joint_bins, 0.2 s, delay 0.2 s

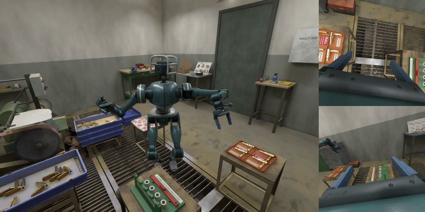R joints -16 44 57 115 -57 75 -47, 361 -403 999, 70 71 -7, 72 -70 3, 110. L joints 85 80 -75 115 -112 87 65, 465 425 898, 42 24 -88, 51 -86 1, 110. Torso joints 256. Base. Camera 1420 -24 1437, -93 -2 -36, 0 100 -4

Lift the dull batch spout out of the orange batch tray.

128 128 128 128 128 128 128 255 128 128 128 128 128 128 128 255 128 117 154 131
